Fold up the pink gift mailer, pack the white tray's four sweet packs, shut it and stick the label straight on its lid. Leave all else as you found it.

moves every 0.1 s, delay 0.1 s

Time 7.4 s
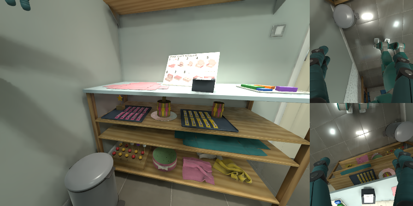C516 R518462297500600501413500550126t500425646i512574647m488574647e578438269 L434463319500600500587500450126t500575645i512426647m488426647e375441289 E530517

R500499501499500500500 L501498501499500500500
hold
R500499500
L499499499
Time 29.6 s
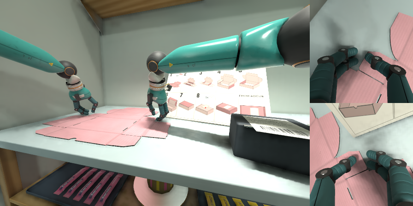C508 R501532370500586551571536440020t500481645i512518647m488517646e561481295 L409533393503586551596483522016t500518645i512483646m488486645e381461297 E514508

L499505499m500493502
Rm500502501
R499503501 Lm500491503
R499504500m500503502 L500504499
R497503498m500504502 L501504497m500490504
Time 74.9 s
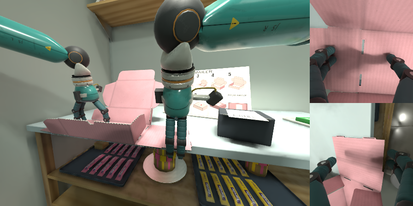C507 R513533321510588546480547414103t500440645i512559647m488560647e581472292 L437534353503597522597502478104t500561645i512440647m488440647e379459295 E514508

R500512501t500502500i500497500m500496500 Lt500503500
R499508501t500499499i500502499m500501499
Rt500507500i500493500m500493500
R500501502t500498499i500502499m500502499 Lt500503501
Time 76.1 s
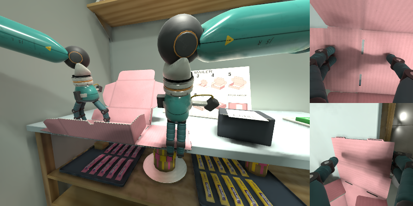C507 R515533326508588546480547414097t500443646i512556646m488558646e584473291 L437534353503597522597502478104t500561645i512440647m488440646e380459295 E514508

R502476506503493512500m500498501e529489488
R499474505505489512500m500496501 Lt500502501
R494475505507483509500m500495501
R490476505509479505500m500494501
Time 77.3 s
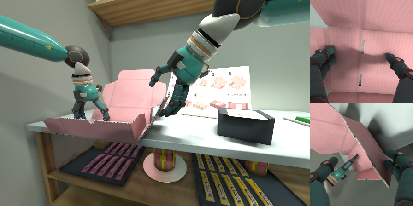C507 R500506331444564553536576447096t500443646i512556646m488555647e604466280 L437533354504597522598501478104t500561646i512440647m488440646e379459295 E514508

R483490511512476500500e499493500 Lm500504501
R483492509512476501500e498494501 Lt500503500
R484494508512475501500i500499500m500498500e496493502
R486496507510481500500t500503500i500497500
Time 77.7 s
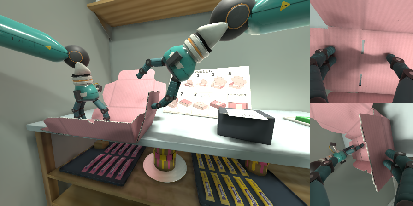C507 R493502334427555541550583477095t500443646i512556646m488555647e603463280 L437533354504597522598502478104t500561646i512440647m488440646e379459295 E514508

R488497507507489500500t500506500i500495500m500496500
R489501505503495499500t500506500i500495500
R490502506500498499500t500505500i500496500m500495500 Lt500502500
R491503506499499498500t500504500i500496500m500495500 Lm500503502
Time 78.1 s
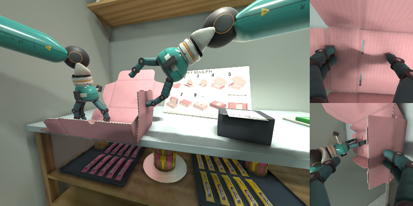C507 R488501335424554536553584488086t500449646i512551646m488553647e599463282 L437534354503597522598502478104t500561645i512440647m488440646e379459295 E514508

R493504506t500505500i500496500m500494500
R492504505500500498500t500506500i500495500m500494500
R491504506t500507500i500494500m500493500
R488504506499500498500t500507499i500493500m500492500
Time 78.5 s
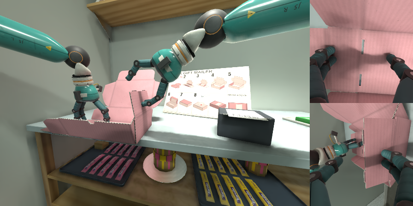C507 R485502336425556535555582487077t500454646i512547646m488550646e596463284 L437534354503597522598502478104t500561645i512440647m488440647e379459295 E514508

R485505506499500497500t500507499i500493500m500491500
R483505506t500507499i500493500m500489500
R483507506500501498500t500494500i500504500m500498500e483497508 Lm500504501
R484508506499501498500m500499501e482497508
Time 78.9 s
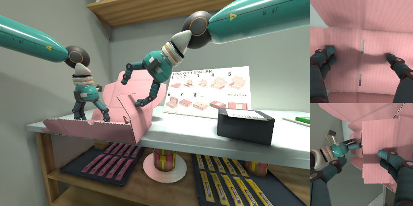C507 R479504338427559535558580487063t500462645i512539646m488545646e590462287 L437534354503597522598502478104t500561645i512440647m488440647e379459295 E514508

R484509505499500498500m500501501 Lm500504500
R486510505499500498500m500500501
R487511505499500498500 Lt500502501
R491510504
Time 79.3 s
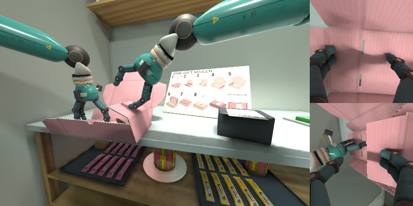C507 R473506340430562534562577486075t500454645i512546646m488545647e582461291 L437533354503597522598502478104t500561645i512440647m488440646e379459295 E514508

R495508503500500499500
Rm500502500
R498504503
Rm500503500
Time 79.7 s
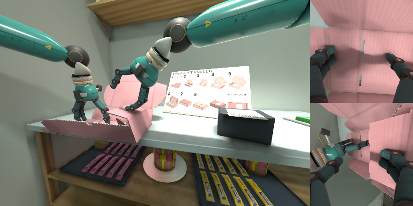C507 R472508340430563534562577486074t500454645i512546646m488544647e580462292 L437533354504597522598501478104t500561645i512440647m488440646e379459295 E514508

hold
R500503502m500503500 Lm500504502
Rm500504500
hold
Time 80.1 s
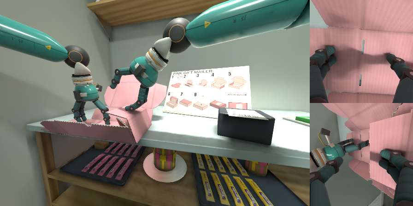C507 R472508340430563534562577486074t500453645i512546646m488544647e580462292 L437533354504597522598502478104t500561646i512440647m488440646e379459295 E514508

hold
R513495499500500503500m500505500
R526487496500500505500
R533485495501500504500
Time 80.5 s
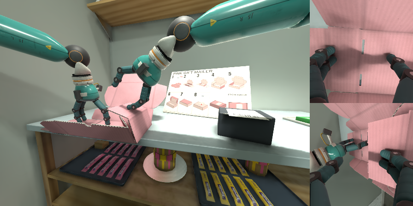C507 R477504339428560535560579486075t500453645i512546646m488545647e587461289 L437533354503597522598502478104t500561646i512440647m488440647e380459295 E514508

R533485495500500503500t500498500i500502500m500506500e532494483
R536489494498499497500e529489482
R539492494496498490500t500497500i500502500m500504500e523483483 L499515498t500503500i500499500m500502501
R535491494495499485500m500499500 L498497495
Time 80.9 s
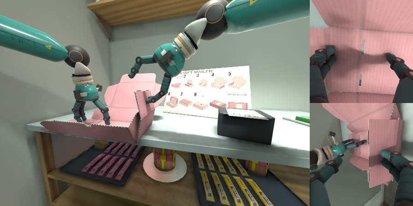C507 R493499335431564533563576485080t500452645i512547646m488551647e599457282 L437533353503597522598502478104t500561646i512440647m488440647e379459295 E514508

R524486495496500481500i500502500 L496476490t500505500i500498500m500501501
R502480497497502473500 L491460487501501502500t500502500m500498500
R480477501498503466500t500500501i500500501m500497500 L484460483500503500500t500501500i500497500m500496499
R465490507496503465500i500499500 L473475480500506499500i500498500m500496499
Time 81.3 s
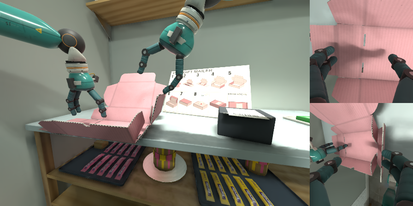C508 R496492334459586530586547480082t500450645i512549646m488550647e586441283 L433520348502598522597504476109t500565646i512438647m488440648e375454287 E514508

R459507512494502468500t500502500i500498500 L465488478500509498500
R461517512494501472500t500503500i500498500m500498500 L463494478499510497500t500501500i500498500m500497500
R466519510495501476500t500500499i500499500m500499500 L465495479499509497500m500498500
R471521509495501480500t500502500i500497500m500497500 L467497479500508497500t500501500i500498500m500497500
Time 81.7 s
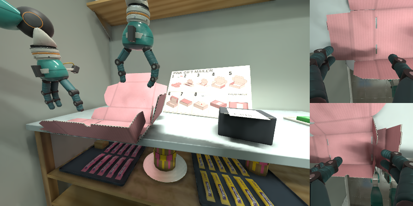C508 R481497338499598522597506476078t500452645i512547647m488547647e547438289 L419516338508597521593500463113t500566646i512436647m488436647e368449268 E514508

R477530506497500487500t500499500i500501500m500499500 L467500479500509497500t500501500e491494459
R484539504i500501500 L466505480500509497500t500502500i500498500m500498500e493497462
R490545504i500501500m500501500 L471514483500506498500
R492546503 L476524487t500502500i500498500m500498500
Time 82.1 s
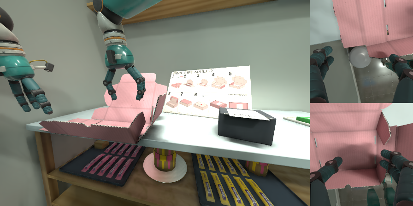C508 R474512340510598519597494476078t500452645i512547647m488546647e530448289 L405518330515597520588497453117t500568646i512433647m488433647e365447252 E514508

R492547502 L480530490
R492544501 L483530492
R495528501 L490520495
hold
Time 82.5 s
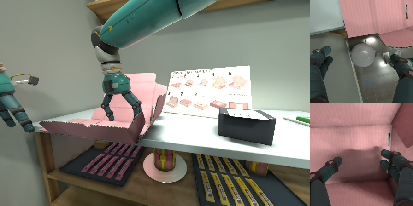C508 R471529341510598519597494476078t500452645i512547647m488547647e527458290 L399530327515597520588496453120t500569645i512432646m488432647e365446250 E514508

R500501500
hold
hold
hold
hold
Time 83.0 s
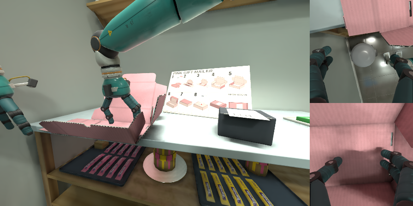C508 R471529341510598519597495476078t500452645i512547647m488547647e527459290 L399530327515597520588497453120t500569645i512432646m488432647e365446250 E514508

R500499499
hold
R500499499
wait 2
R498508501 L501510498
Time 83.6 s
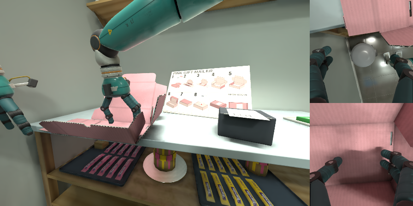C508 R471529340510598519597495476078t500452645i512547647m488547647e527458290 L399530327515597520588496453120t500569645i512432646m488432647e365446250 E514508

R497515502 L501518496499499501500
R497512502 L500514496
R499504501 L500504499500500500500
hold
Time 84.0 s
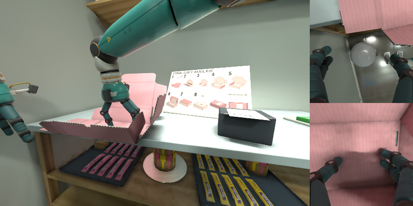C508 R470533341510598519597495476078t500452645i512547647m488547647e525461289 L399535325514597519588497453120t500569645i512432646m488432647e365446251 E514508

R500501499500499500500
hold
R500500500
R500501500t500501500
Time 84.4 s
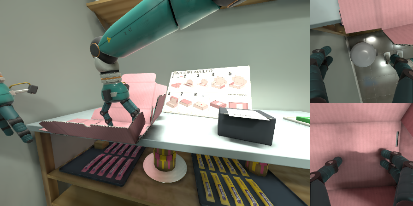C508 R470533341510598519597495477078t500451645i512547647m488547647e525461290 L399535325514597519588497453120t500569645i512432646m488432647e365446251 E514508

R500503500
R500506500
R500509500
R501511500 L500501500
R501511500t500499501
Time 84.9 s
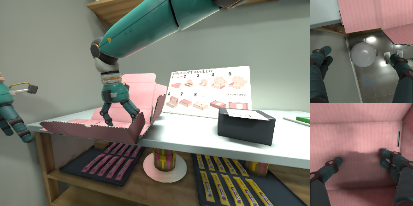C508 R469533341508598520597497477077t500453645i512547647m488547646e526461290 L399534325514597520588497453120t500569645i512432646m488432647e365446252 E514508

hold
hold
R501512500t500498501 L502502515
R501513500 L503503528499499500500
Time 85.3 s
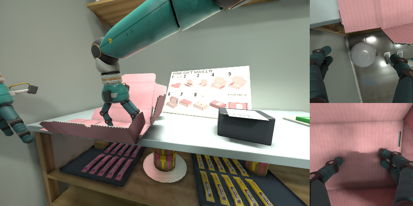C507 R469533342508598520597497477077t500453645i512547647m488547646e526462290 L399535327514597520588497453120t500569645i512432646m488432647e365447254 E514508

R501515500t500497501 L503497533498497500500
R502517500m500499501 L504488531497496500500
L510484528497494500500
Rt500496501 L518486523497492501500
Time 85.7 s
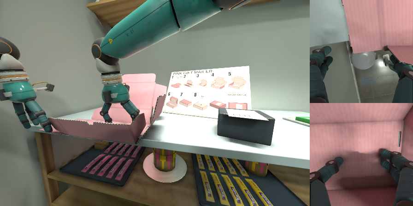C507 R469534342507598520597497477077t500453645i512547647m488548646e526462291 L401532339513598517590495457120t500569646i512432646m488432647e366449263 E514508

R501518500 L525488517497491501500
L529491511497490501500
Rt500495502m500499502 L531496502497489501500
L530500495496489501500
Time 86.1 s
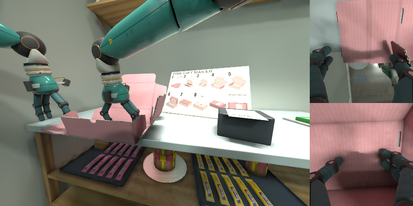C507 R469533342507598520597497477077t500454645i512547647m488548646e526462291 L413527343509599514596495472119t500568646i512432646m488432647e369452275 E514508

L526504488497491500500
Rt500494501 L521507482497493500500t500502499
Rm500498501 L518509479497493500500
L516509481498494500500
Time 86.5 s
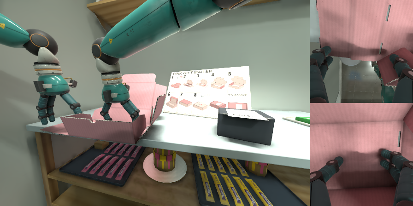C507 R469533342507598520597498477077t500454646i512547647m488547647e526462291 L423529336507599510599495485119t500568645i512432646m488432647e370452277 E514508

Rt500493500 L509507488499496500500t500502499
hold
R501519500t500493500 Lt500502500
L500501502
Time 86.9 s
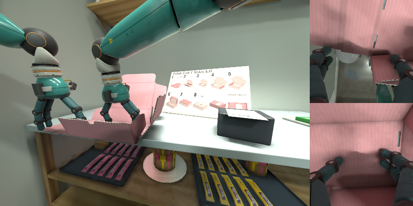C507 R469533342507598520597497477077t500453646i512547647m488547647e526462291 L425530332506599510599495488121t500570645i512432646m488432647e370452277 E514508

Rt500493500m500499501
L499500505499501500500
L491497519500504500500t500499500
L483494534502507499500
Rm500500501 L475493538503509499500
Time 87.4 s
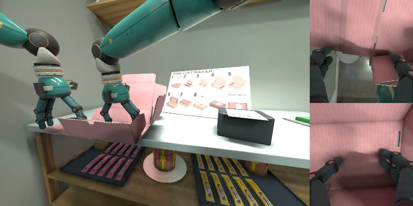C507 R469533342508598520597497477077t500452645i512547647m488546646e526462291 L423529337507599510599495484121t500570645i512432646m488432647e370453278 E514508

L469494536503509500500
Rt500493501 L463497531502508500500
L460502528499506500500
Rm500501502 L469512533493496502500e513509527
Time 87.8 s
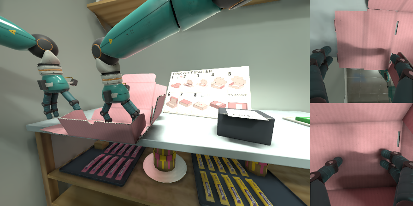C507 R469533342508598520597497477077t500452645i512547647m488546646e526462291 L410526351509599512596495472120t500569645i512432646m488432647e371454280 E514508

L483520540486487504500e527516549
L492521540485484505500e534519553
Rt500492500m500501501 L494521535486485505500e538521550
L495518531488487505500
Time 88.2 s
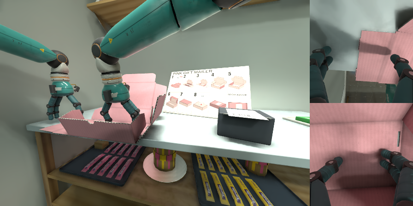C507 R469533341508598520597497477077t500452646i512547647m488546647e526461290 L402533366504600495599496489120t500569645i512432646m488432647e384461300 E514508

L499514529491490503500
Rm500502501 L501515528494494502500
L502517526496496501500t500498501i500505502
Rm500503501 L502516517497498500500i500508503
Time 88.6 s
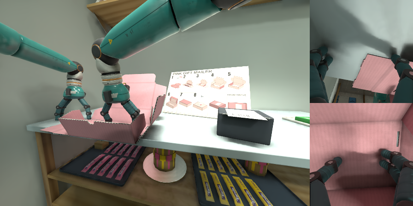C507 R470533342508598520597497477078t500451645i512547647m488545647e526462291 L402535377501599484600500503126t500573644i512425644m488432647e401469315 E514508

Rm500504501 Lt500495502i500512504
Lt500493502i500514505
R499520500t500494501 Lt500492503i500516506m500501500
Rm500505501 L501516506i500513505m500503501
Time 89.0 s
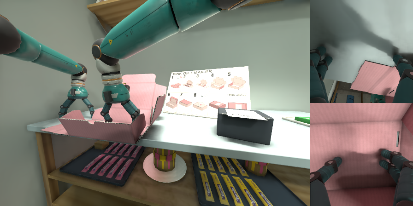C507 R470533342508598521597497477078t500451645i512547647m488545647e526462291 L402535380501598483600500505126t500574644i512423643m488431647e404470317 E514508

L508516513501501501500t500488504i500515505m500507502
Rm500506501 L516517520t500483505i500518506m500510503
Rt500494500 L524517516t500481505i500520506m500512503
Rt500494500 L527517508498500501500
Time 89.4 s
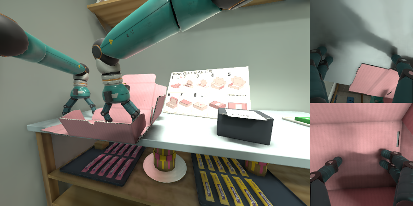C507 R470533342508597521597497477078t500452646i512547647m488546647e526462291 L406535384502599485600499504120t500567646i512426645m488434648e412472320 E514508

Rm500506501 L515515498500500502500
L503512492503501503500t500501500i500512503m500502500
Rm500506501 L494508487504501503500t500508499i500508502m500497499
Rm500506501 L491502483506501503500t500509499i500504501m500495499
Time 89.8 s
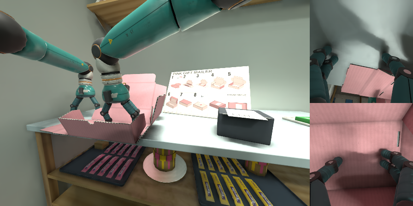C507 R469533342508598520597497477077t500452645i512547647m488546646e526462291 L410534382502599489600498503099t500555648i512435647m488443649e401467314 E514508

R501519500 L489495479510501502500t500507499i500501500m500494499
L492488477513501501500t500508498i500497499m500494498
Rm500506501 L502484475516501500500t500510497i500494498m500493498
L511485474517501500500t500509497i500495499
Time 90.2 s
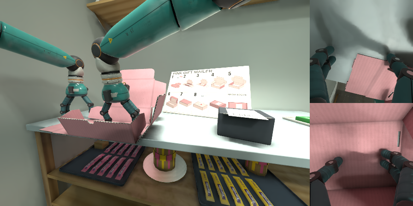C507 R469533342508598520597497477077t500453645i512547647m488547646e526461291 L407531374499600502600501502109t500563647i512437648m488437648e386460302 E514508

Rm500506501 L516488474516501500500t500507497m500497499
L521491477514501500500t500505498
L526494482513500499500t500503499
L529499488511499499500t500501500
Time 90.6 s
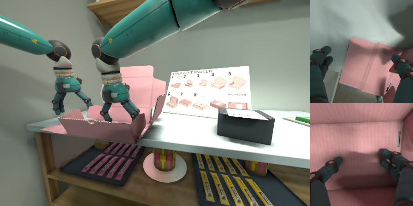C507 R469533342508598520597497477077t500453645i512547647m488547646e526462291 L413525363499596527600501502122t500572644i512432647m488432647e374454286 E514508

Rt500492501 L530505495509497500500
L530509501506496500500t500499500
L529511504505496500500t500499500
L524510505504496500500e512502518
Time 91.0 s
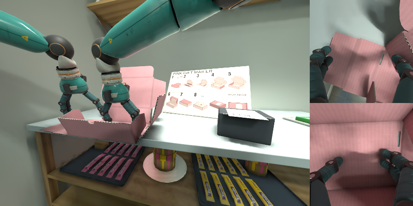C507 R469533342508598520597497477077t500453646i512547647m488547647e526461291 L427526359497591541600500506121t500571644i512432647m488432646e376455289 E514508

L513507504t500500501e507499510
Le502500503
Rt500492500m500507501
Lt500499500
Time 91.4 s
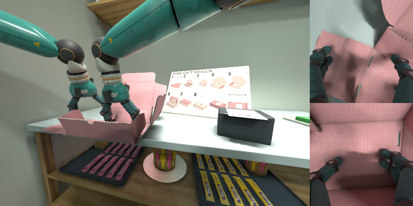C507 R469533342508598520597497477077t500453646i512547647m488547647e526461291 L432528360496590543600500509121t500570645i512432647m488432646e377455291 E514508

Lt500499500
L494500499499501500500
L479495493496503500500
L465492491494505500500
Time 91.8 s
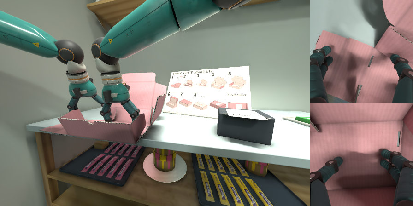C507 R469533342508598520597497477077t500453645i512547647m488547647e526462291 L431527359497590542600500508120t500570645i512432647m488432646e375454288 E514508

L457492495492505500500
L454495502490504500500
L452498509488503499500
L458500512489501499500
